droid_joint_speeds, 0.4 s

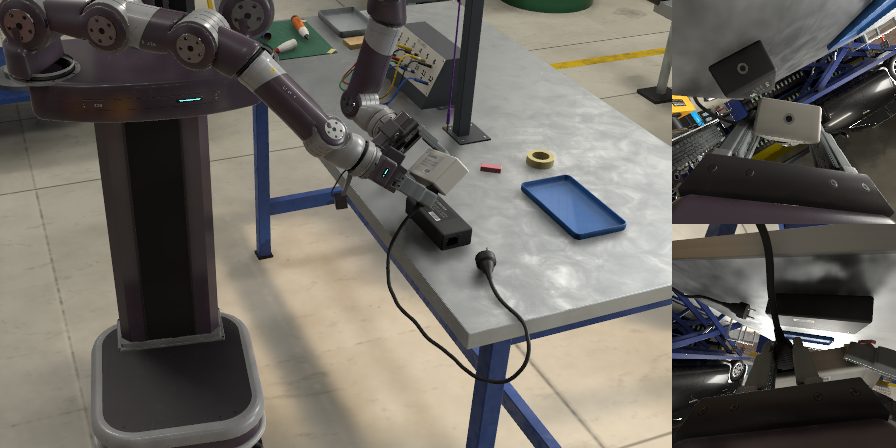R joints -62 87 -5 49 -65 -15 31, 359 479 94, 17 82 -55, -94 -3 -34, 27. L joints 89 48 50 98 -62 -84 -54, 261 515 102, 89 40 -23, -19 76 63, 70. Torso joints 749. Camera 1734 -12 955, -82 19 -54, 22 98 2

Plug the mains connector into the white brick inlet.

[0.00, 0.00, -0.01, 0.00, -0.03, 0.01, 0.03, 0.82, 0.00, 0.00, 0.00, 0.00, 0.00, 0.00, 0.00, 0.37, 0.000]
